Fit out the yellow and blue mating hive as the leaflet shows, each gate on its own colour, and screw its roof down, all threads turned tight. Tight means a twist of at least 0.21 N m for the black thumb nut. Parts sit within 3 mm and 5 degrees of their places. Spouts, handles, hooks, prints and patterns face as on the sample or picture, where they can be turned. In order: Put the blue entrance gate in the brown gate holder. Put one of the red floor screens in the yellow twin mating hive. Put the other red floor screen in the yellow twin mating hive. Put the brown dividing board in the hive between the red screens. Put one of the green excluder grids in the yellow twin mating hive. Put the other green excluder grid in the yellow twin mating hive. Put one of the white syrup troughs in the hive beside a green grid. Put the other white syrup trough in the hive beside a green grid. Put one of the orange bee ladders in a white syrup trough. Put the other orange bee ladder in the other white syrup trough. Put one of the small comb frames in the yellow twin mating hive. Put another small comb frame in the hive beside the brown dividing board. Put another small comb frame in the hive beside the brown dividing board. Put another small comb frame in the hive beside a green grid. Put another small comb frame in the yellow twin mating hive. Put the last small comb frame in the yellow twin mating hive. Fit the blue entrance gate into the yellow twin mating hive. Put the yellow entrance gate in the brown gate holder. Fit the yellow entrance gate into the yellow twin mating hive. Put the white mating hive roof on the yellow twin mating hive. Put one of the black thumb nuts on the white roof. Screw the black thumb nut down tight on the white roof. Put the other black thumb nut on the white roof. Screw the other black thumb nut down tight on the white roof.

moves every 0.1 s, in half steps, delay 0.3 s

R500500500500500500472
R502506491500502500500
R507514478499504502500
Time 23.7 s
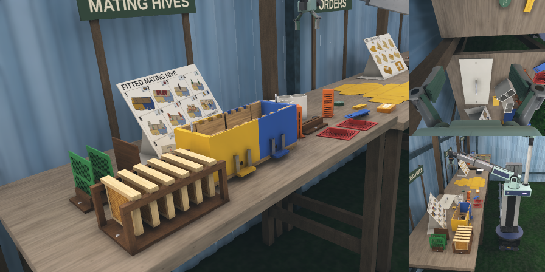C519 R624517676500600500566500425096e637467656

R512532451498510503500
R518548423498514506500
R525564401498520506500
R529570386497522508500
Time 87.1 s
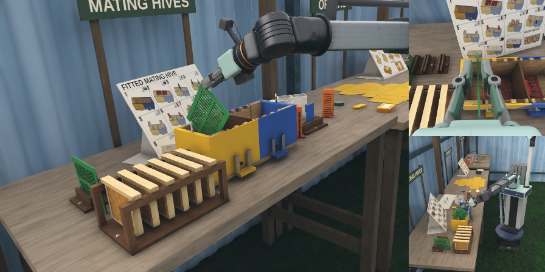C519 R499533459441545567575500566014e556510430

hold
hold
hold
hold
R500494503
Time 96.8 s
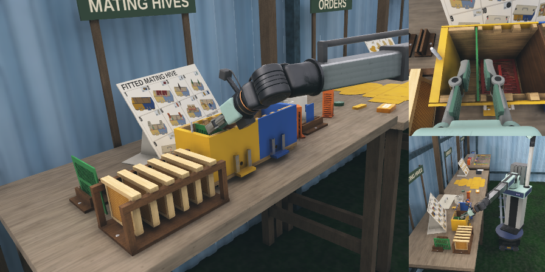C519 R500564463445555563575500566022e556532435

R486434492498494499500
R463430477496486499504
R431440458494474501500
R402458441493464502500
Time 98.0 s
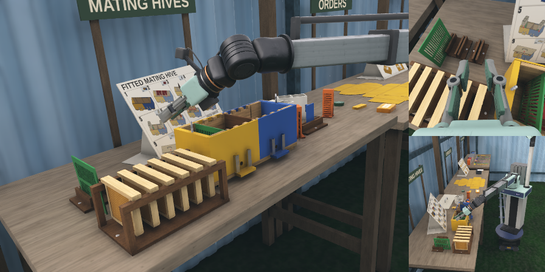C519 R470548444423555533543507590026e538518432

R376492421505456526500
R394494432506462525500
R417496447504472521500
R448498466504482515500
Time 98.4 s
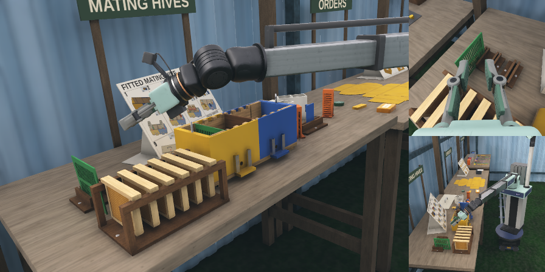C519 R449547431412545512517509598026e523522431

R473498482
hold
hold
hold
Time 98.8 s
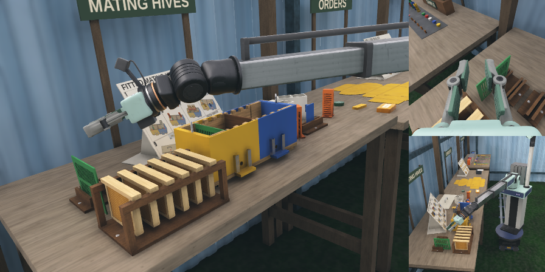C519 R434546421406534496499507600026e511527430

R500502500
R500510500e500510500
R500526500e500526500
R500546500e500546500
R500562500e500560500
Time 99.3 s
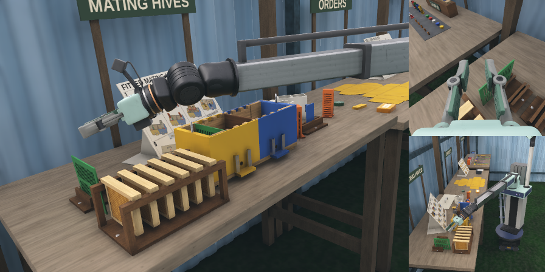C519 R433546420406533495497506600026e510527430

R500562500e502562501
R500560500e500560500
R500556500e499556502
R500546500e499548502
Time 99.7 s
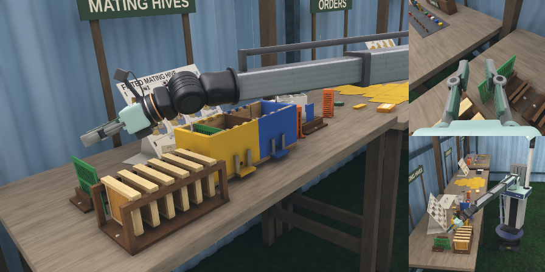C519 R433552420406533495497507600026e510534430

R500528500
hold
R500502500
hold
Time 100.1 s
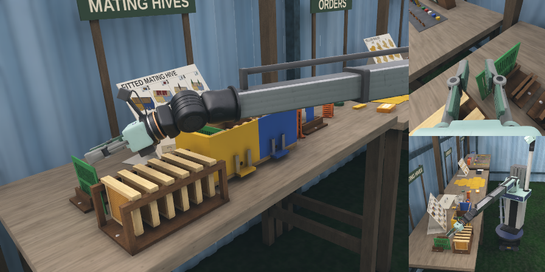C519 R433562420406533495497507600026e510543430

hold
R496512502500498500500
R495520504
R495528506500496500500
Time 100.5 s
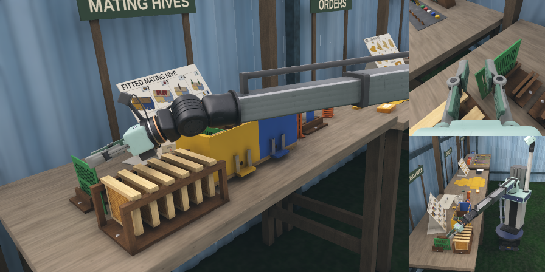C519 R433563420406533495497507600026e510545430

R497526508500496500500
R502518511
R508510513
R510504513
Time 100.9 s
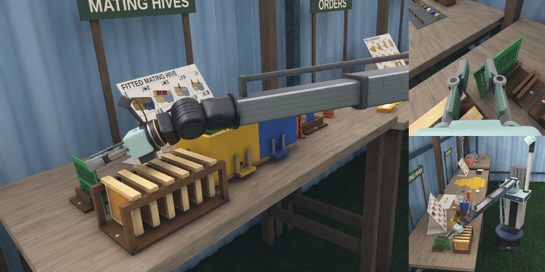C519 R432566420406533494496506600026e510547431

R510502513500500500504
R506500509496502499500
R502500504491504498500
R500500500482508497500
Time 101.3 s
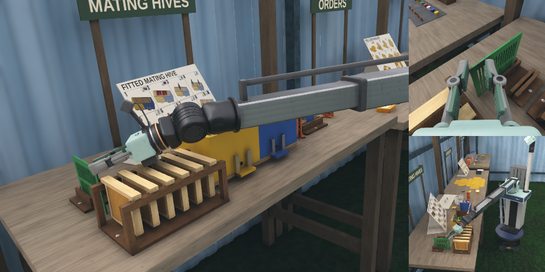C519 R433568423406533493495506600026e511549433

R500500497478510496500
R498500496474512495500
R498500496471514495500
R498502496469514494500
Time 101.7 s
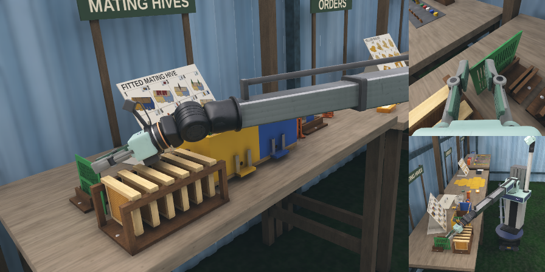C519 R433568424406533493497511599026e511549434

R498504496469516494500
R498504496471516495500
R498504496472514497500
R498504496478512496500
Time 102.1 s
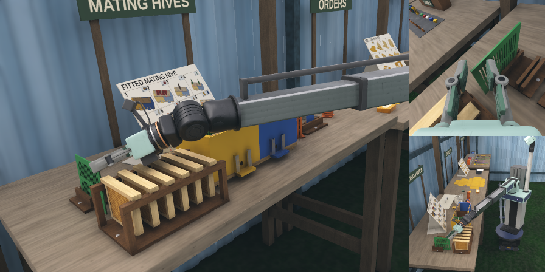C519 R433568423406535495506529596030e510548432

R498504499482508497500
hold
hold
hold
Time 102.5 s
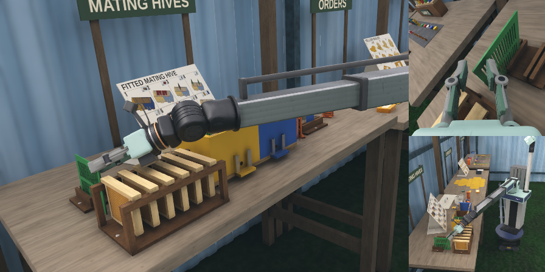C519 R433569422407536497513542590030e510548431

hold
R500500497
R500498497500500500470
hold
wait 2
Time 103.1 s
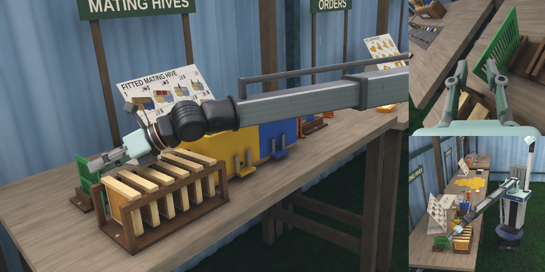C519 R433569422407537497515545588030e510548431

hold
hold
R498498493499500502500
R499492492
